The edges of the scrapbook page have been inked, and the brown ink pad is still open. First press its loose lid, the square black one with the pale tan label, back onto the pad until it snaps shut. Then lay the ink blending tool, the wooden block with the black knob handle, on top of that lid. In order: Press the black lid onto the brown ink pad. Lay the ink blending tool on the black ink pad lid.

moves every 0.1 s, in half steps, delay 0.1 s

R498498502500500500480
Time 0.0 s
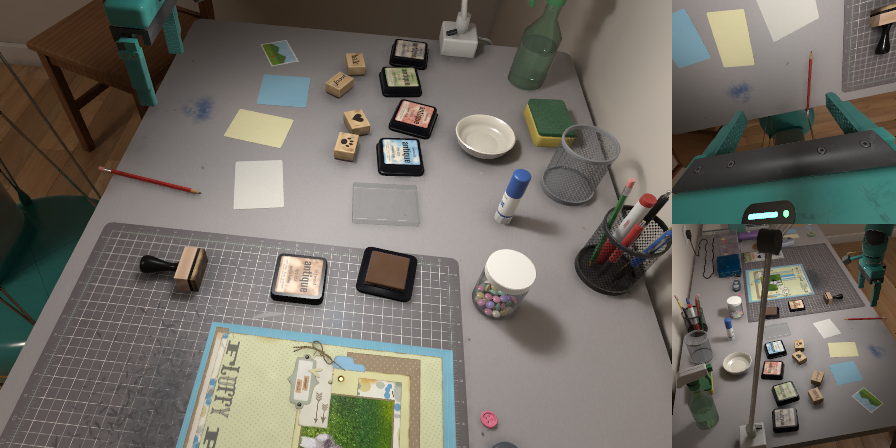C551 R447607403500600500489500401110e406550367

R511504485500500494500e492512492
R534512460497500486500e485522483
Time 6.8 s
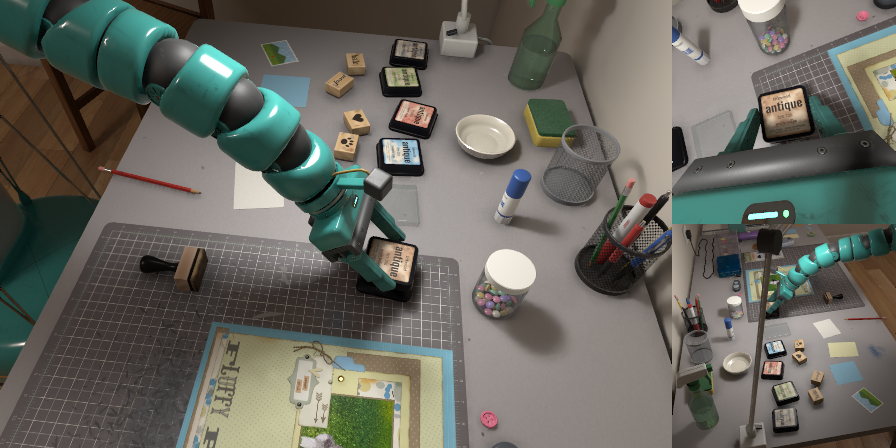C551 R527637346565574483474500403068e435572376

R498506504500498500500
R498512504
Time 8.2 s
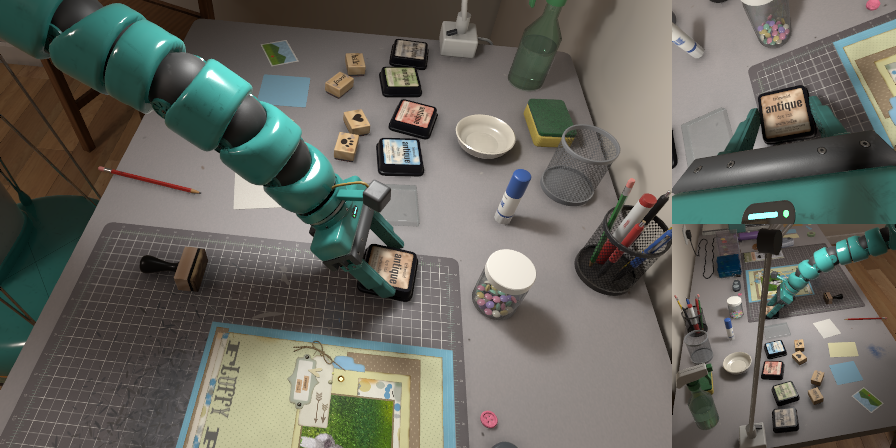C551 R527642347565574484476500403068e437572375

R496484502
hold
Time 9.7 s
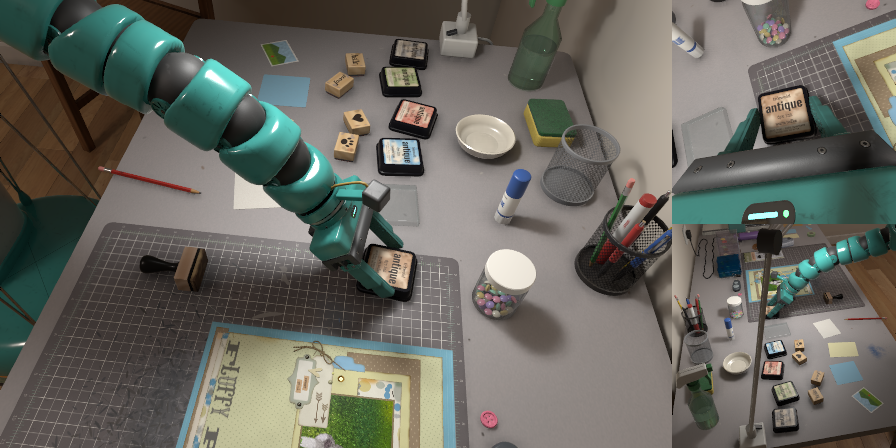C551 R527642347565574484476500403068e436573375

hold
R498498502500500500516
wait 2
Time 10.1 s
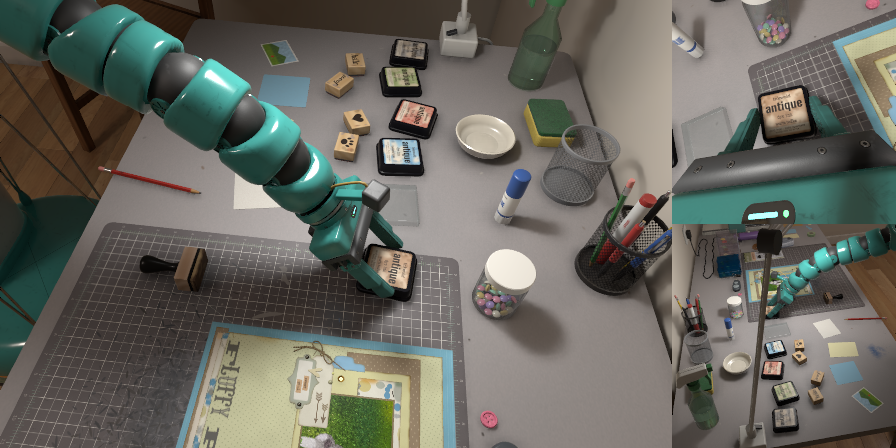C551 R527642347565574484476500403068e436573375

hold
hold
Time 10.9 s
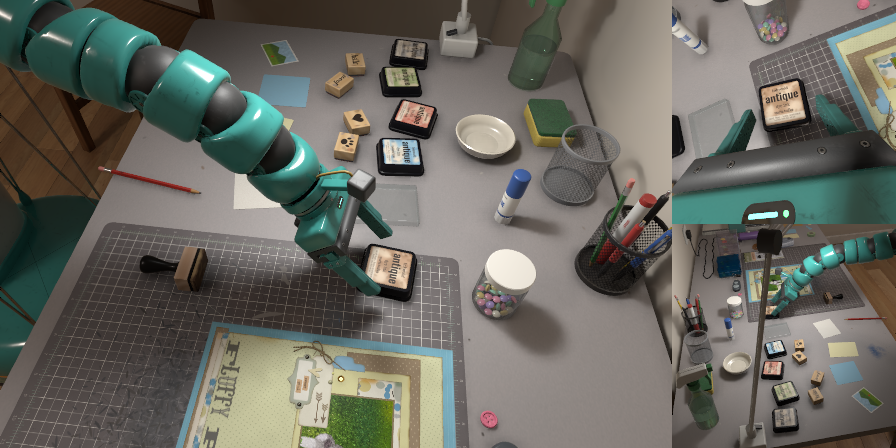C551 R521638347565574484475500403084e429576376

R444488501500496500500
R436490501500496500500
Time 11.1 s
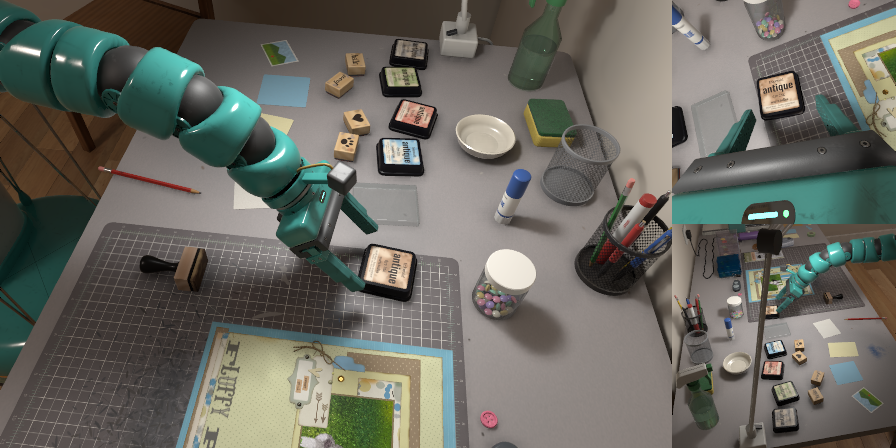C551 R515636347565574484476500403084e422580372

R424494502502496498500
R412496498502494498500
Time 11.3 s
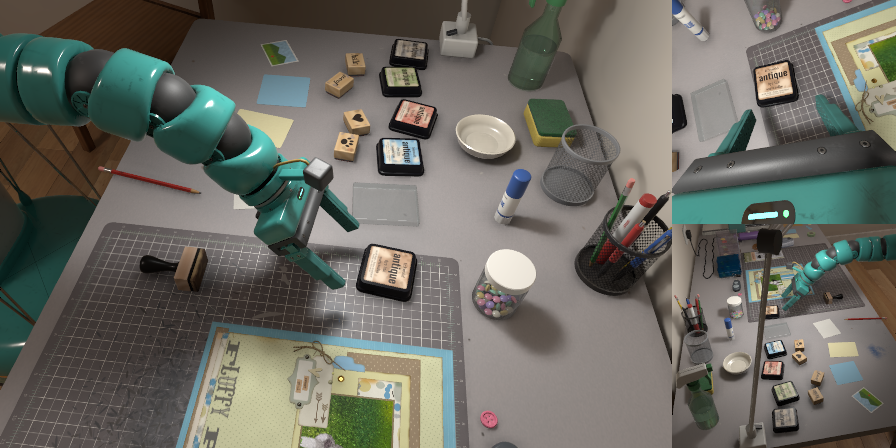C551 R506635348566574485478499402084e409584364

R402498499502494500500
R398496499502492500500
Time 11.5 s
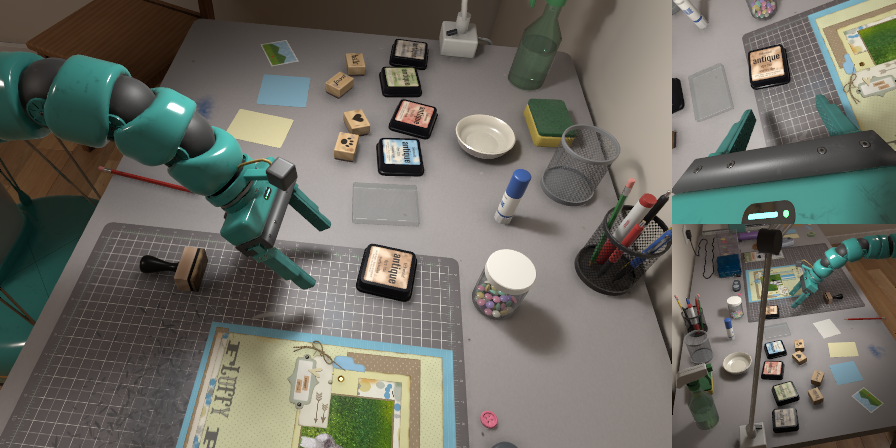C551 R499635347566574486480499402084e403585361

R394498499502492500500
R394496497502492500500
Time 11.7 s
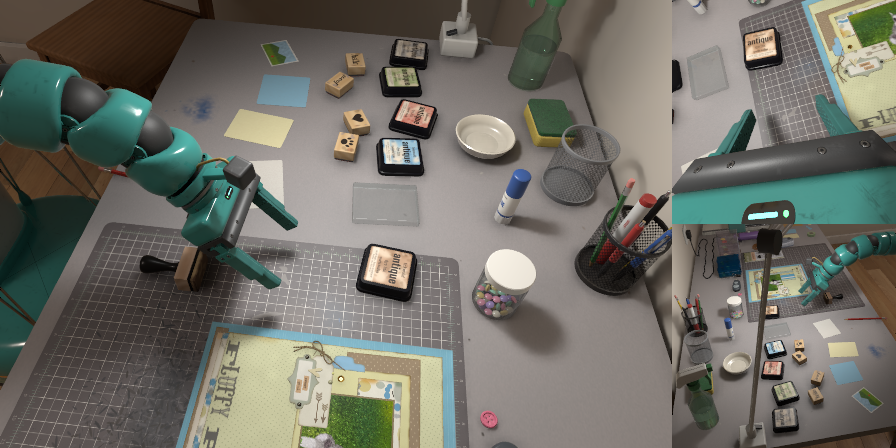C551 R487634347566574487482499402084e392586355

R398498499502494500500e400488459
R404498500502494500500e406490468
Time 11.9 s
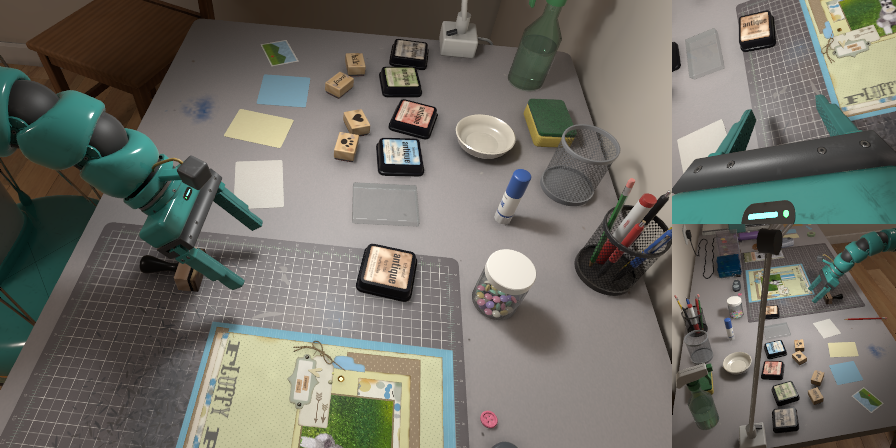C551 R476634347566574489484499401084e381586350

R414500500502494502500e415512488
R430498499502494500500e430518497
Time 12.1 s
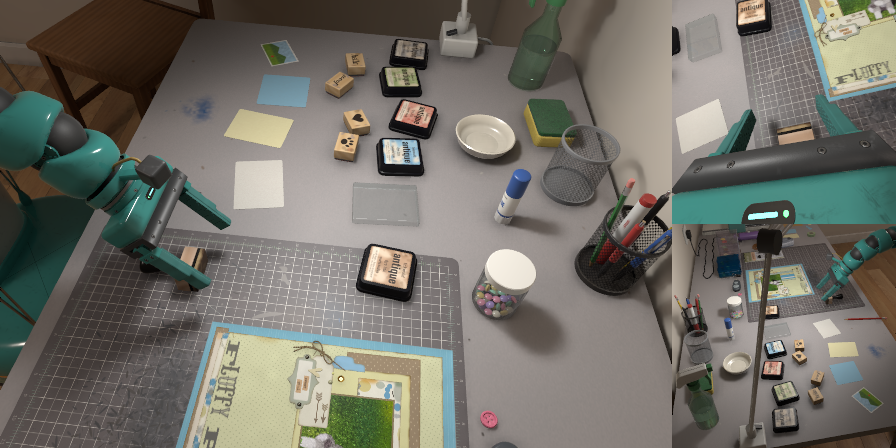C551 R466634347566574490486499401084e370585347

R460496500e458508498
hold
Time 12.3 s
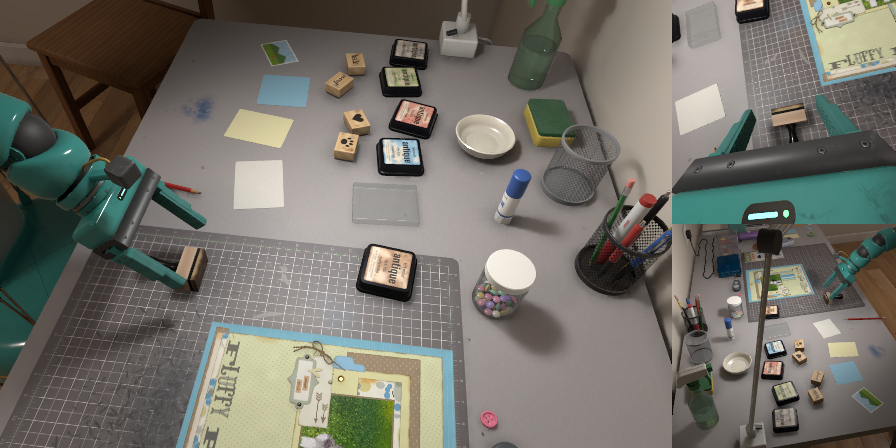C551 R459634347566574491488499401084e363587347

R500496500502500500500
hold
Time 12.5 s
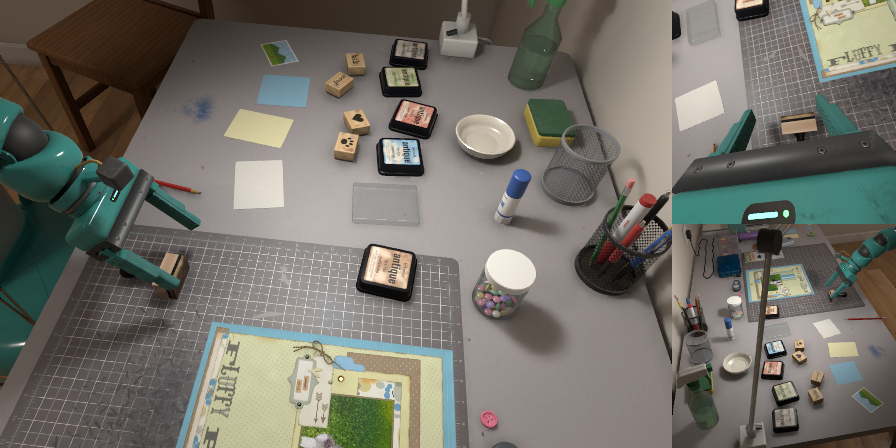C551 R459634347567574492488500401084e361587346

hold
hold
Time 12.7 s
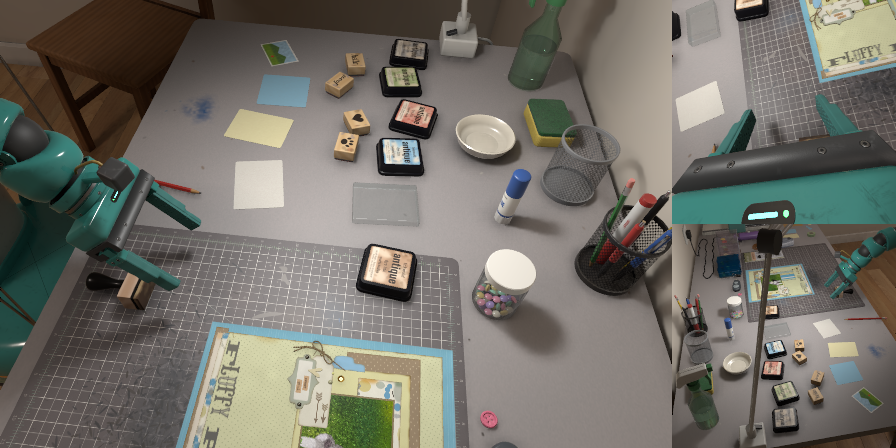C551 R459634346566574492488500401084e361587346

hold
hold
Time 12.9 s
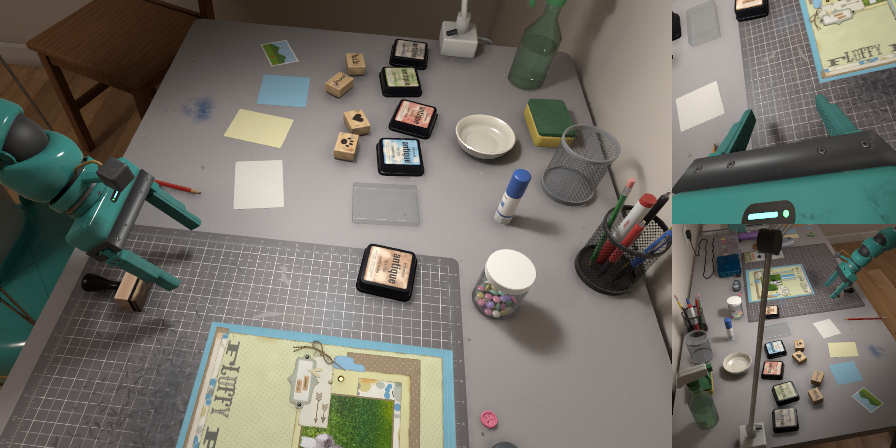C551 R459634346566574492488500401084e361587346

R498498502
R488498497e488506501
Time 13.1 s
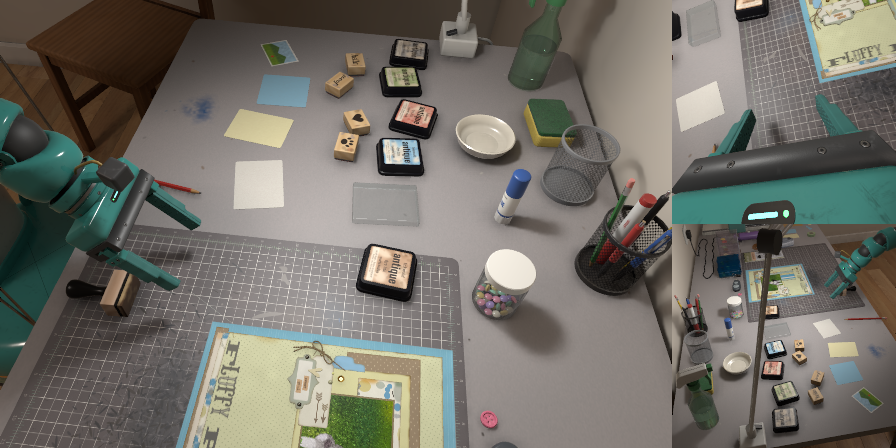C551 R459634346566574492488500401084e361587346

R467498487e466514504
R449496478500498500500e448508498
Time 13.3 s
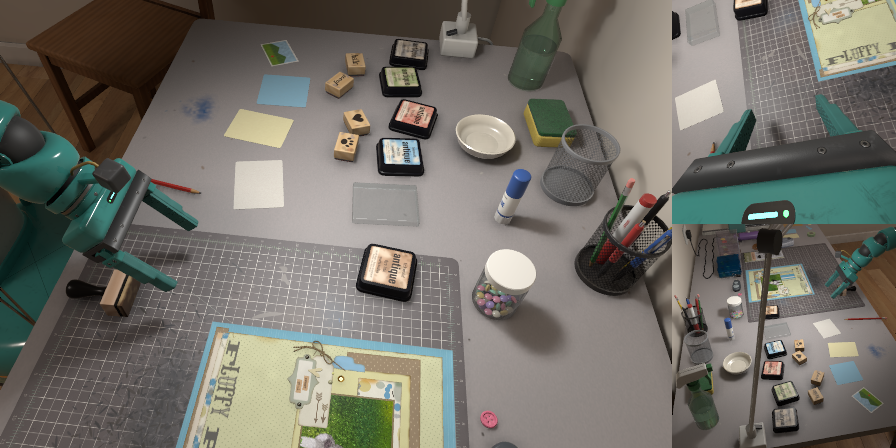C551 R457634346566574492488500401084e360587346

R439496475e438496493
R437500473500498500500e438502499
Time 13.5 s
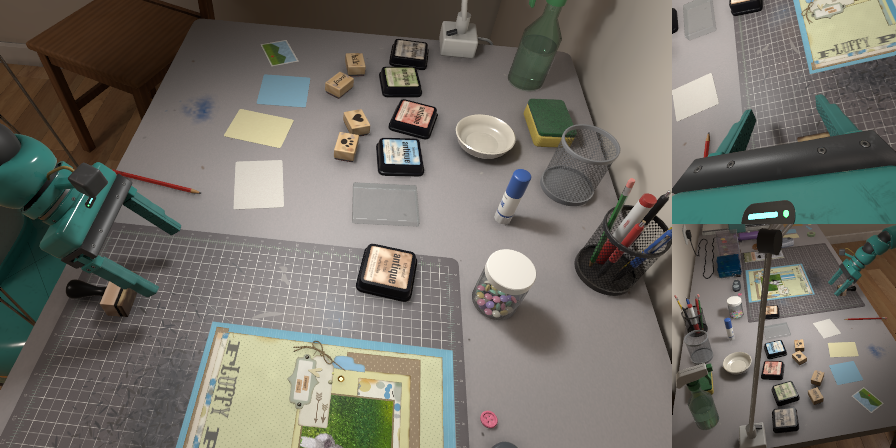C551 R451633343566574493489500401084e355588346

R443502477e442506505
R457500484e456500502
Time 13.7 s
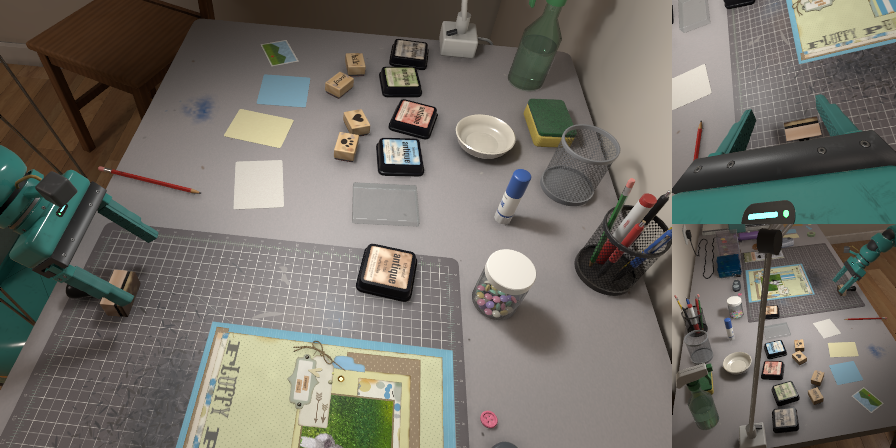C551 R443633339567574493489500401084e345588346

R478500495500498500500e478498499
hold
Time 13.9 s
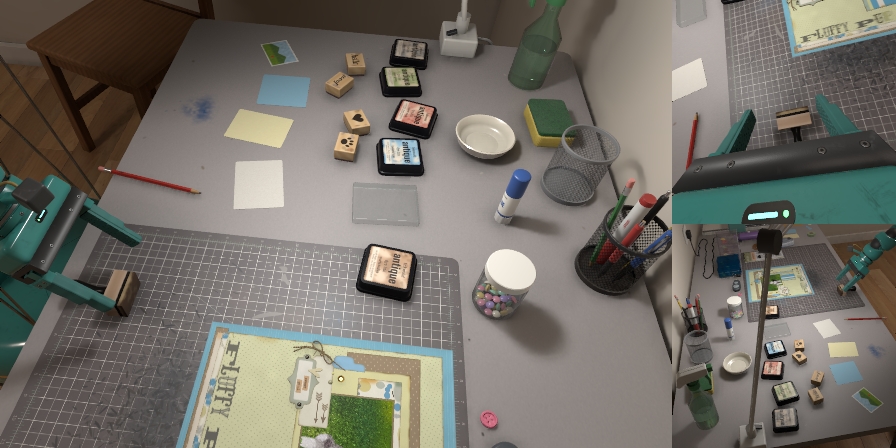C551 R441633338567574493490500401084e343588346

hold
hold
hold
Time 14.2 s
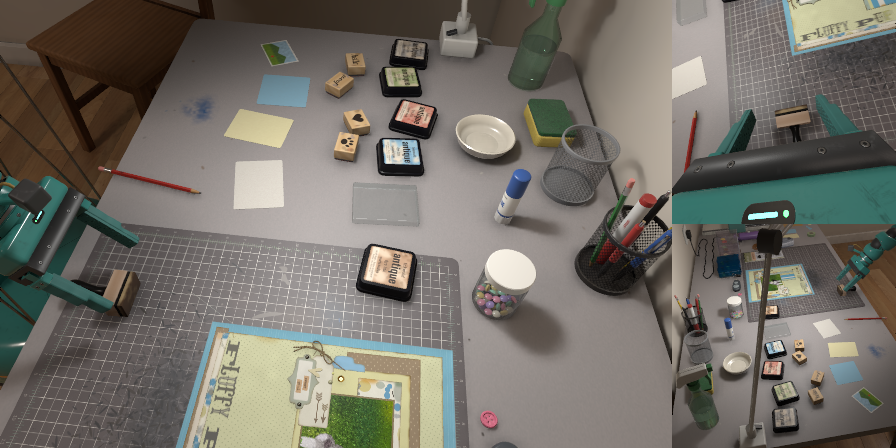C551 R441634338567574493490500400084e342588346

R492516494
R484532491
R486540493
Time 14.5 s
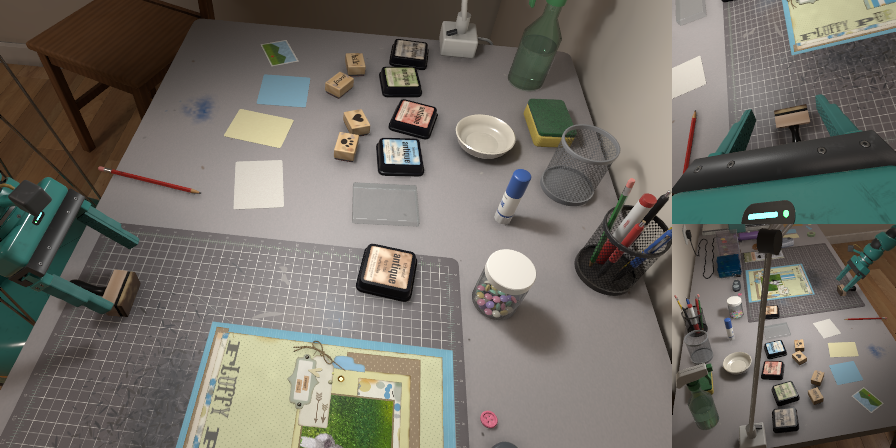C551 R440636337567574494490500400084e341589347

R492538498
R496524498
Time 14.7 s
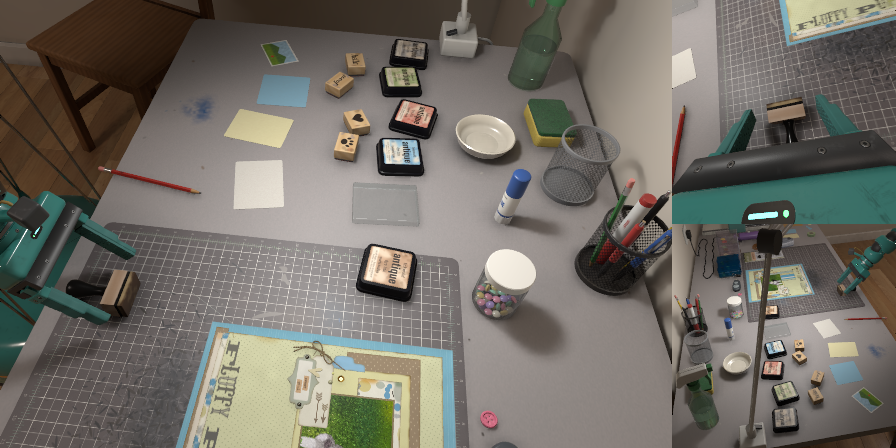C551 R438641337567574494491500400084e340591347

hold
hold
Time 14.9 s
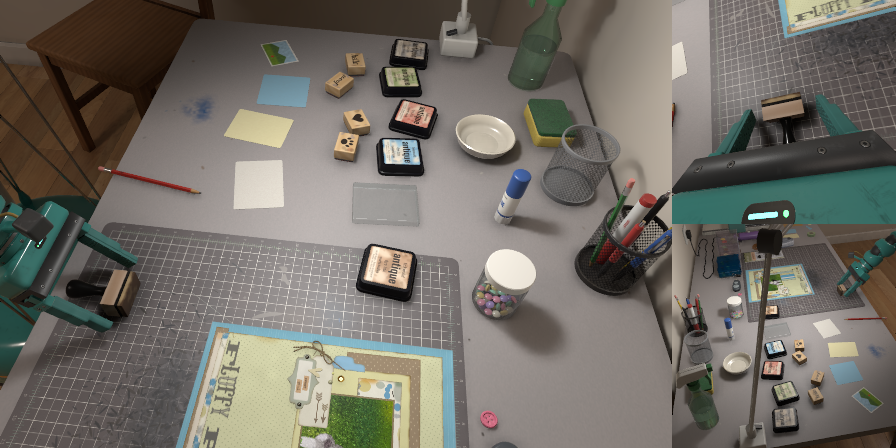C551 R438643337567574494490500400084e340592347

hold
hold
hold
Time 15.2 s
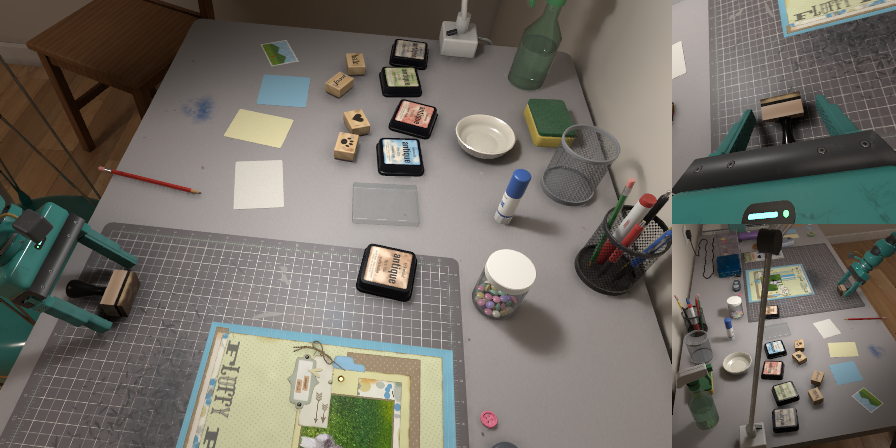C551 R438643337567574493490500400084e340592347

R500498502
R502498504
hold
R500498502
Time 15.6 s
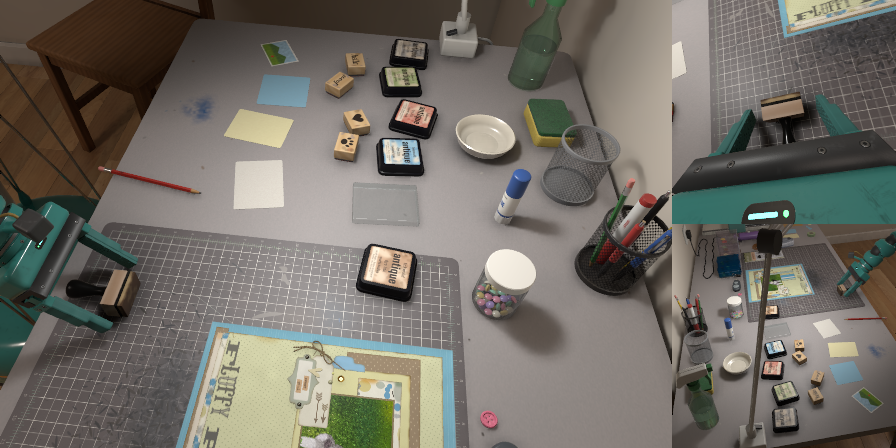C551 R438643337567574493490500400084e340592347

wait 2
R500498502500500500460
R500498502500500500460
R498498502500500500460
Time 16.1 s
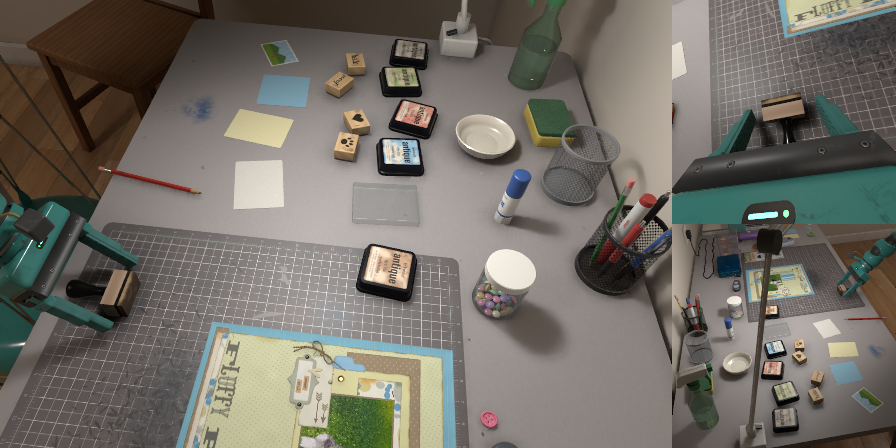C551 R438643337567574493490500400084e340592347

hold
R500500502500500498460
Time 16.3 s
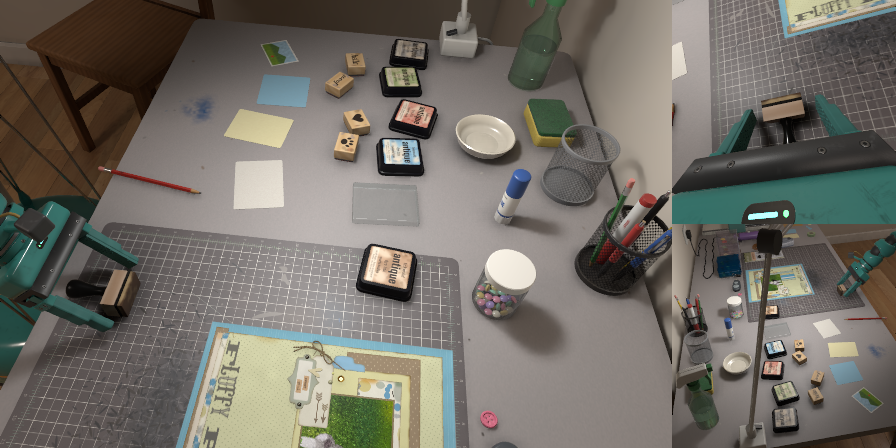C551 R438643337566574494490500400072e340592347

R500500502500500498460
R500500502500500500490
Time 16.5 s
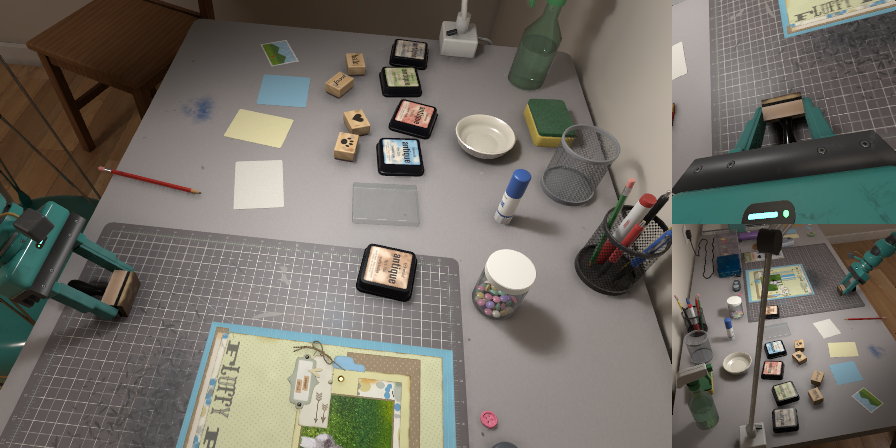C551 R438643337567574494490500400050e340592347

R500500502500500502490
R502484502500500500490
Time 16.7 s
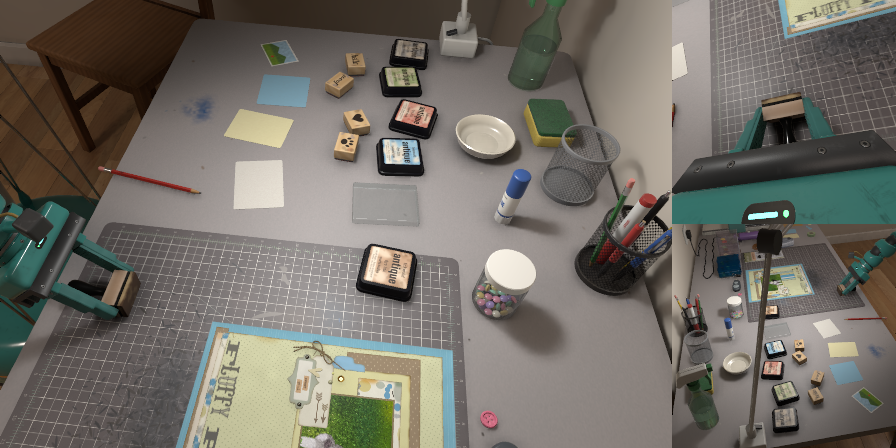C551 R438643337567574494490500400050e340592348

R508456504
R532444507500502500500
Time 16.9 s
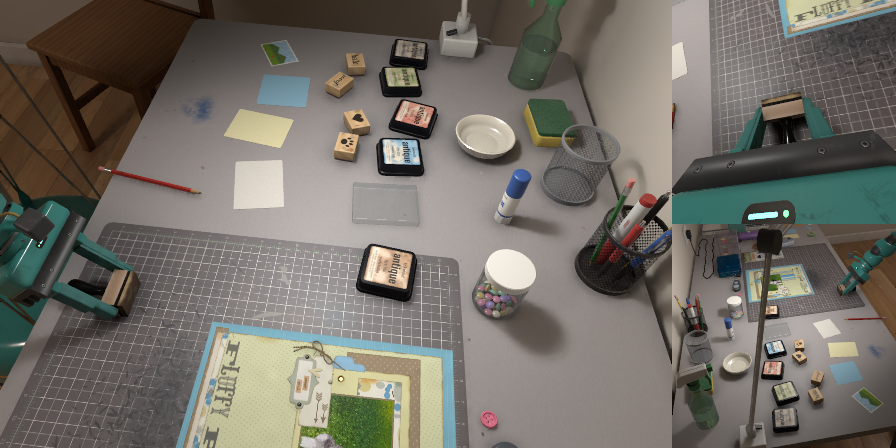C551 R439642337567574494490500400050e340591347

R568456507500504500500
R597474512500506500500
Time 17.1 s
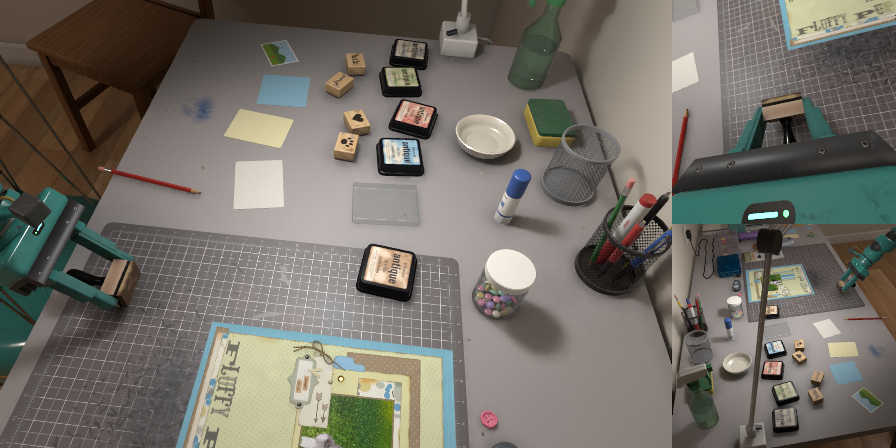C551 R441636337567574493490500401050e343589347

R607488515500506500500
R609494515498508500500
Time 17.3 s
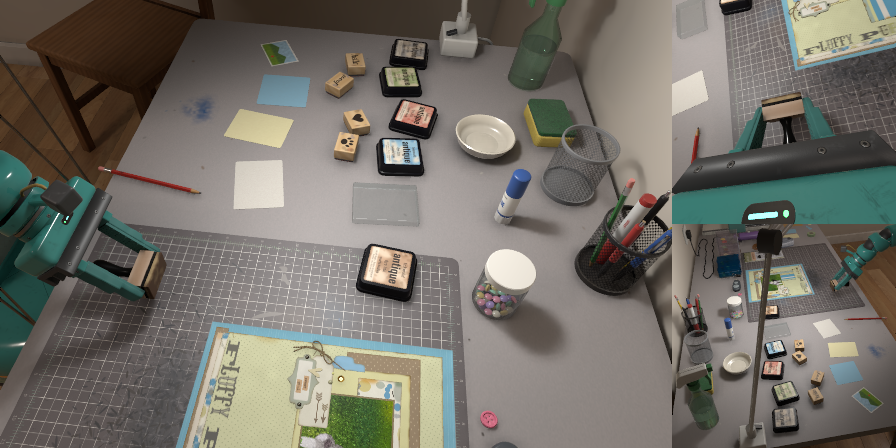C551 R451633338567574492488501401050e353590346

R611496517498508500500
R611496515498508500500
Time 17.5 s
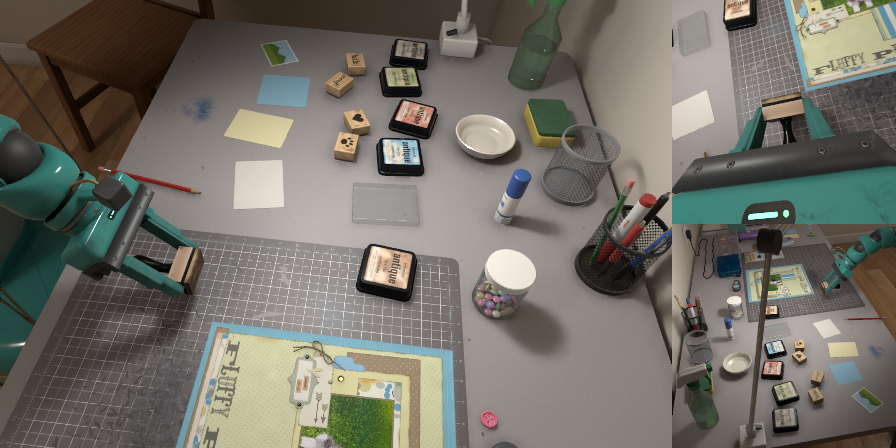C551 R463633340566574491486501401050e365592348

R609496517498506498500
R609492515498506498500
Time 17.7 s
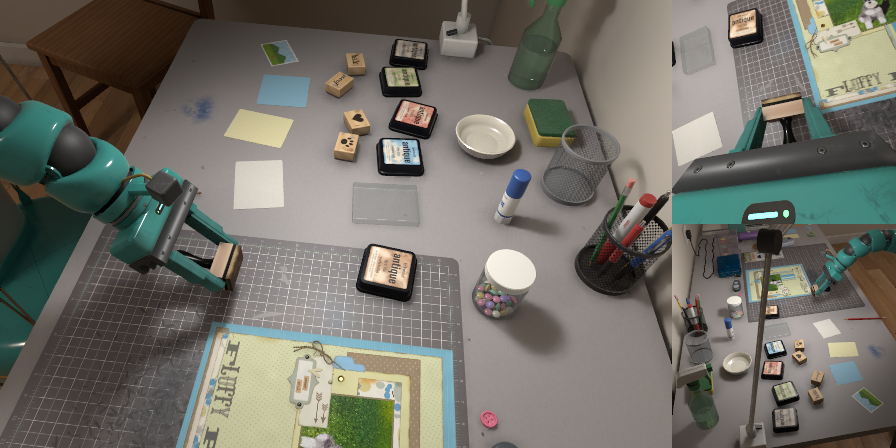C551 R475633341566575490483501401050e378592351

R609494515498508500500
R609494515498508500500
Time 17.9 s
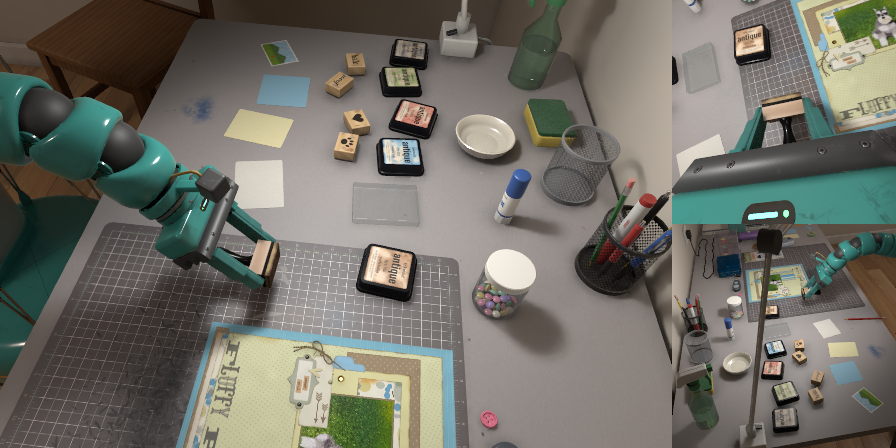C551 R487633343566574488482501402050e390591355

R609494517498508498500
R603494513498508498500
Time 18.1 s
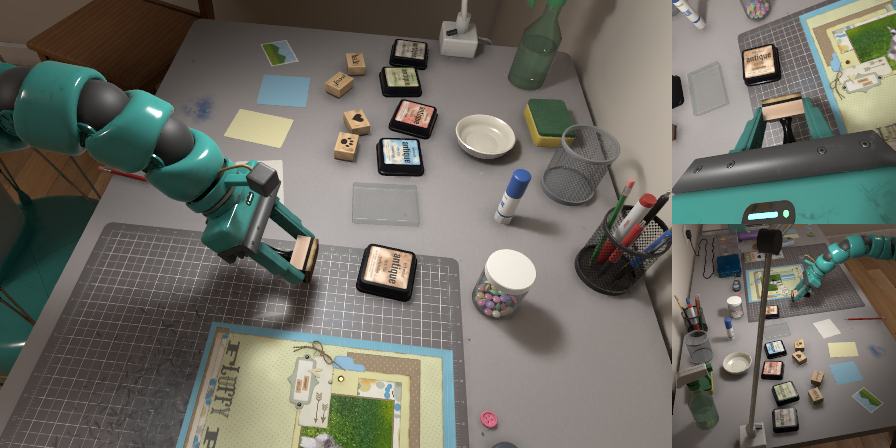C551 R500633344565574487479501402050e402589360

R595496512498506500500
R583502510498506500500e602454547
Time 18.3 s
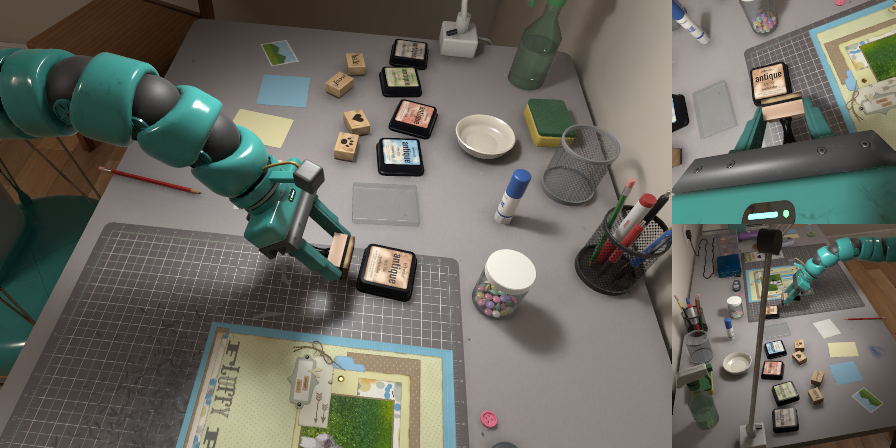C551 R511633345566574485477501403050e414585366

R568506503498504500500e586456532
R552508500e569456517
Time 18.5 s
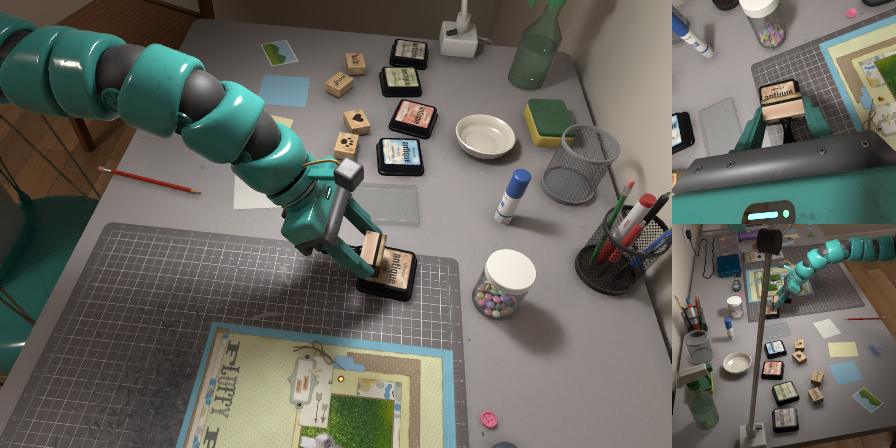C551 R523634347565574484475501403050e429578372

R528504499e540472504
hold
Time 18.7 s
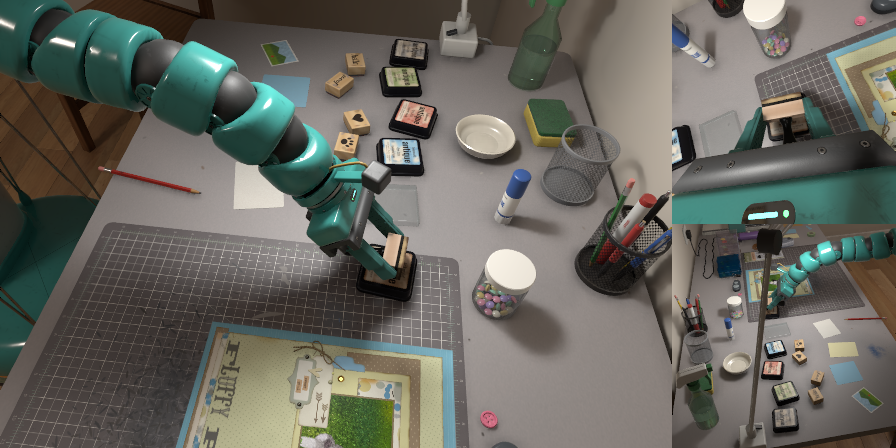C551 R527635346565574484475501403050e433575373

R494500500
hold
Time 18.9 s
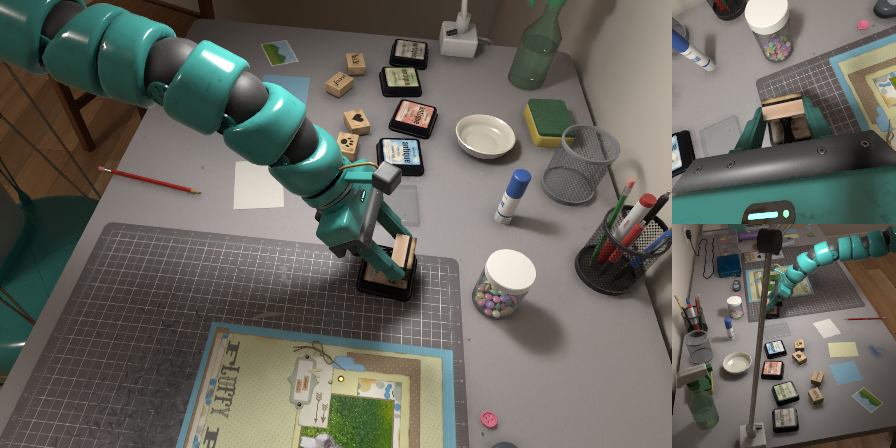C551 R529634347565574483475501403050e434574373

R498502500
R498508500
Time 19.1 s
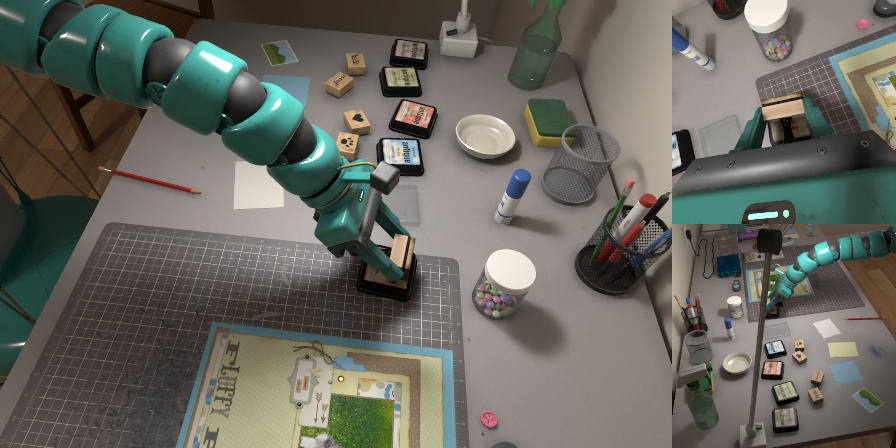C551 R528635346565574483475501403050e434575373

R496514502
R496514502498500500500
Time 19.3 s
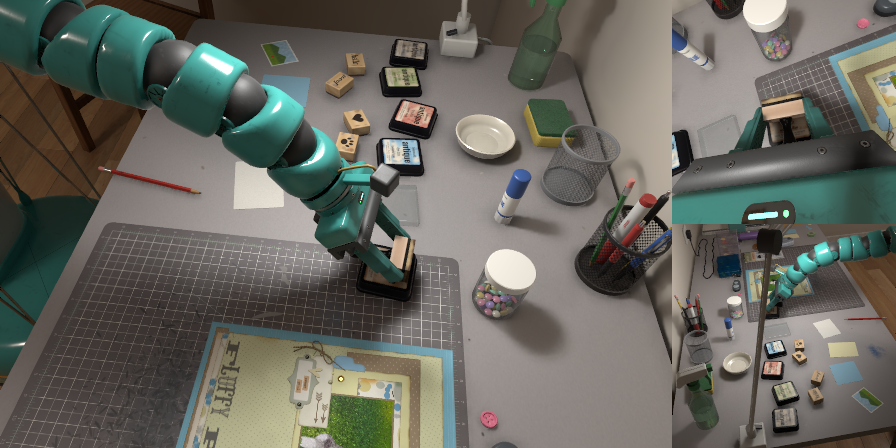C551 R528636346565574483475501403050e434574373

R498508502
R500500502
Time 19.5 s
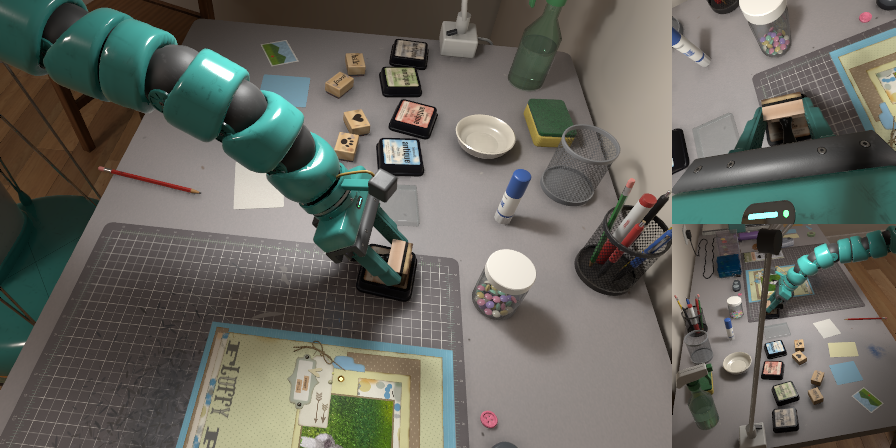C551 R528638346565574483475500403050e434575373

hold
hold
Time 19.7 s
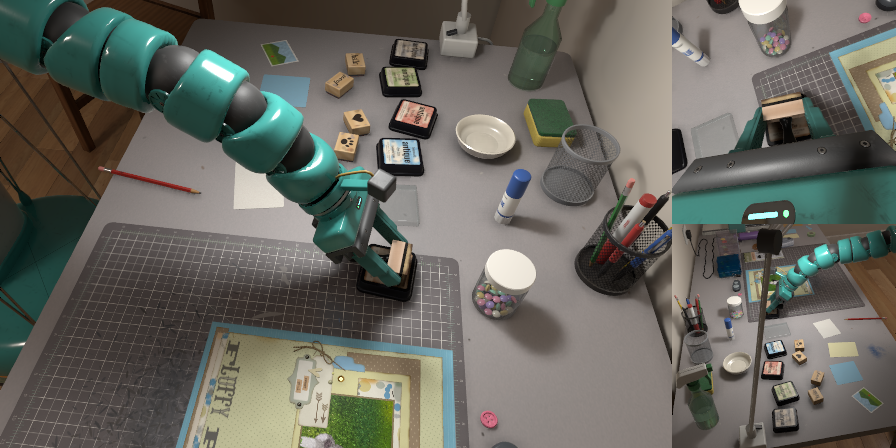C551 R528638346565574483475500403050e435575374

R500500502500500500536
hold
hold
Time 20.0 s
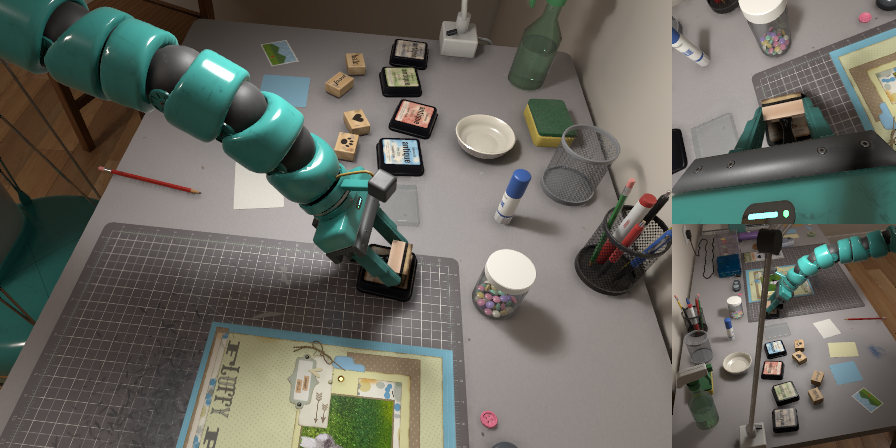C551 R528638346565574483475500403050e435575374

hold
hold
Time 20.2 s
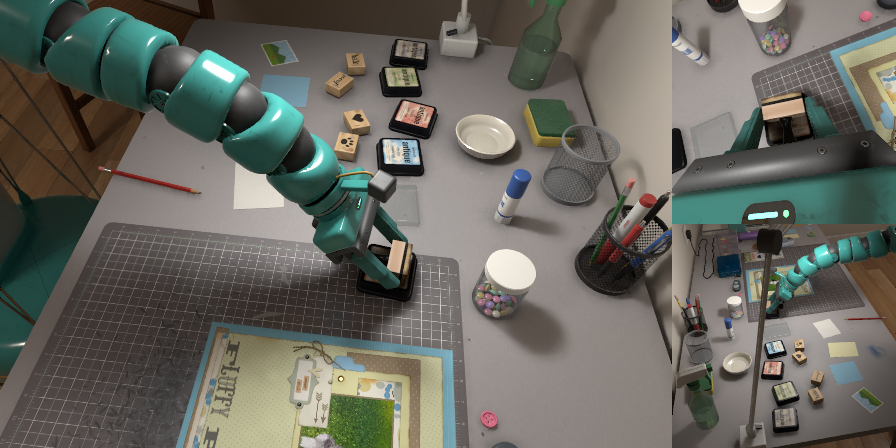C551 R528639346565574483475500403079e435575374

hold
R496492500
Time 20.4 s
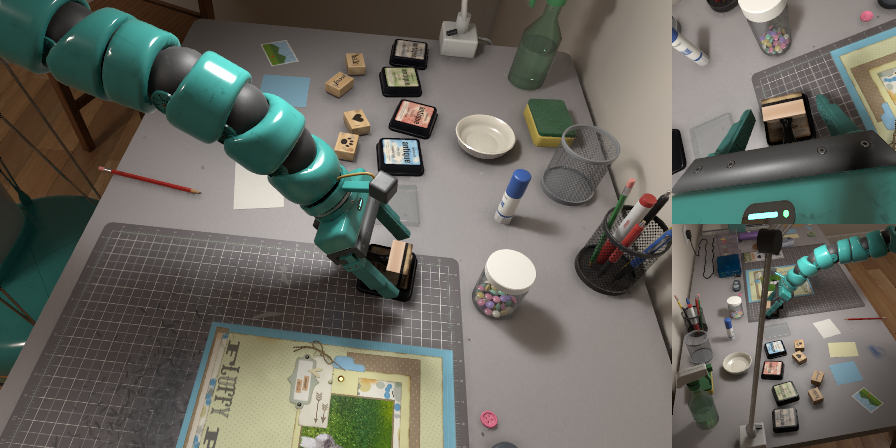C551 R528638346565574483475500403086e435575374

R488474503
R478454507
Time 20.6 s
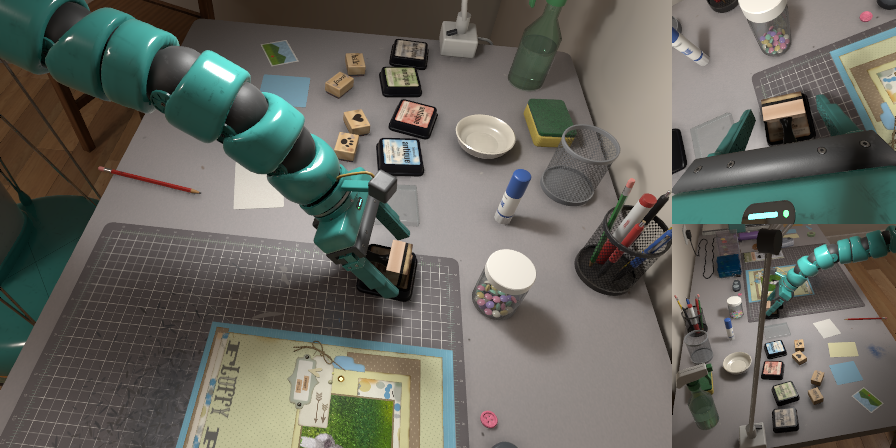C551 R528638346565574483475500403086e434575374

R463446512
R455436512
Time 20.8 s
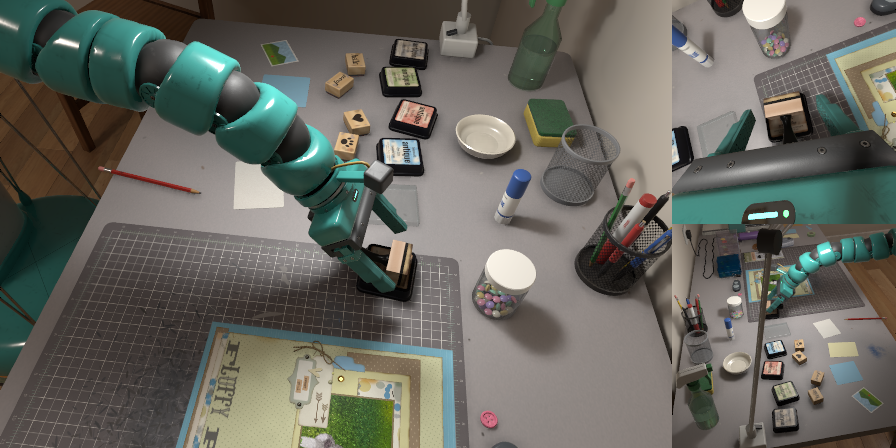C551 R526633347565574483474500403086e430577373

R447436514
R445440519
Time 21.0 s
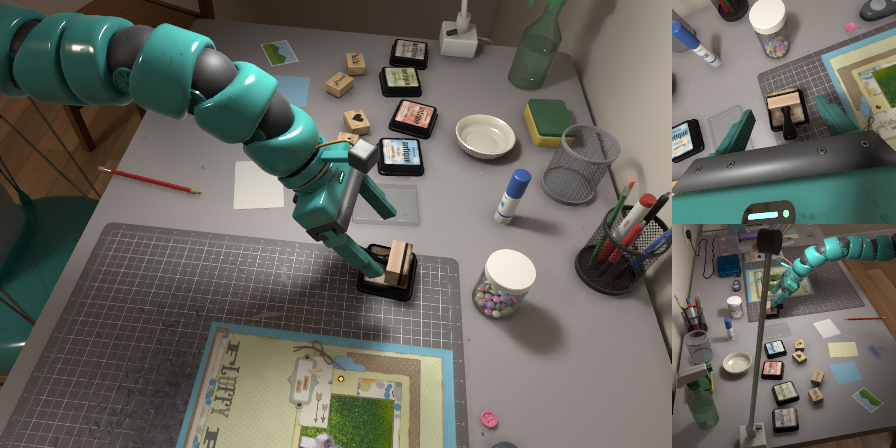C551 R521626348565574482474500403086e424580371

R453448516e457486472
R463462512
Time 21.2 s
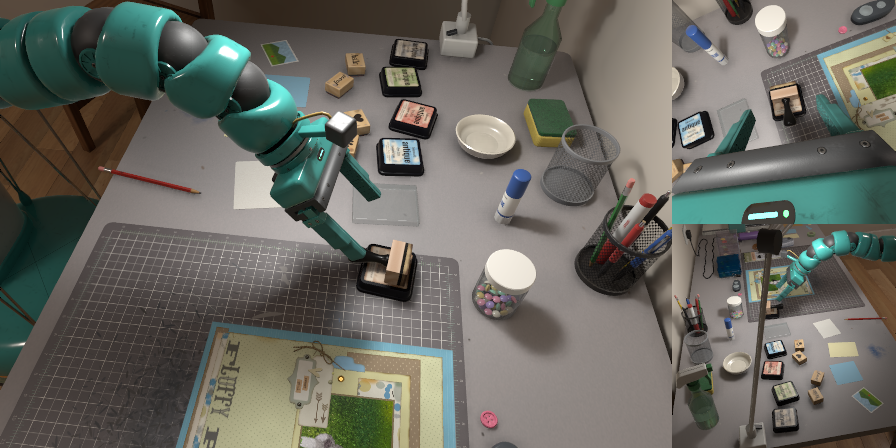C551 R515619350565574483475500403086e418581369

R480474507
hold
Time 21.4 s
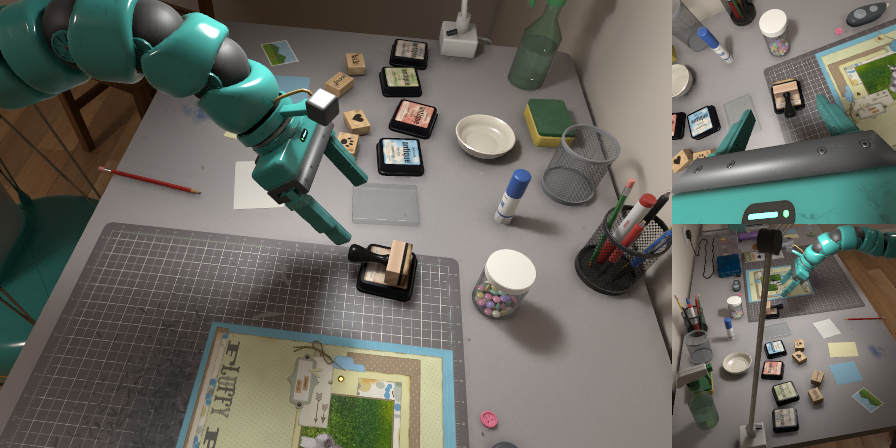C551 R510614351565574482474500403086e414579366

R498500500
hold
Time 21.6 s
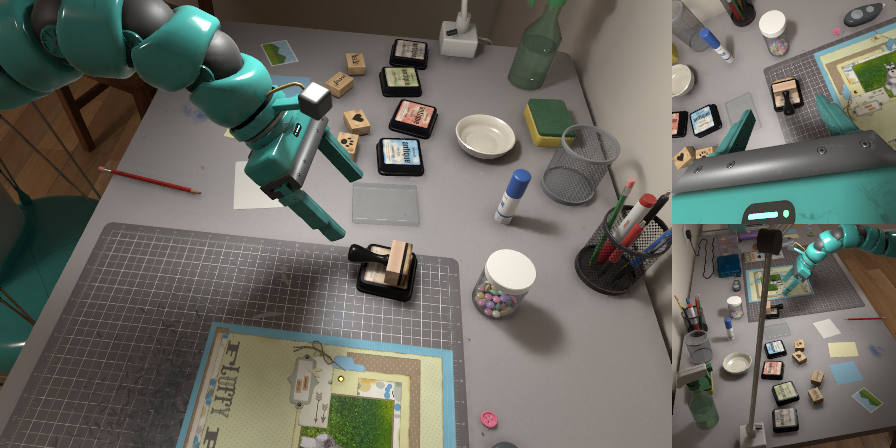C551 R510614351565574483474500403086e414579366

R496498502
hold
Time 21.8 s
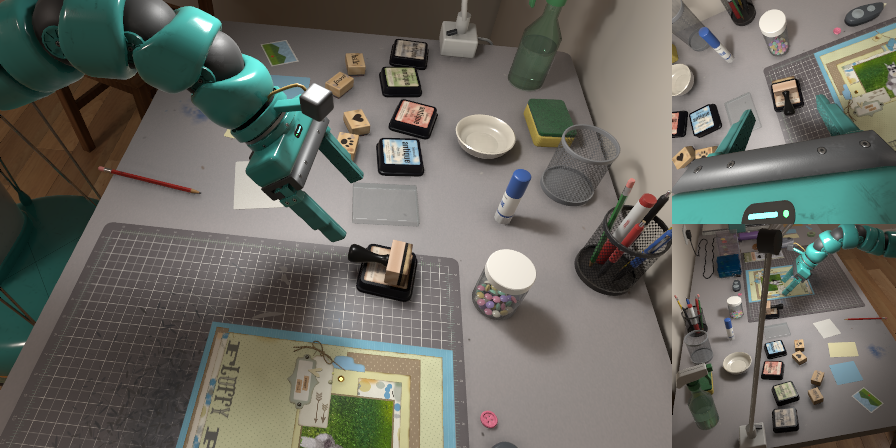C551 R510614351565574483475500403086e414579366

hold
hold
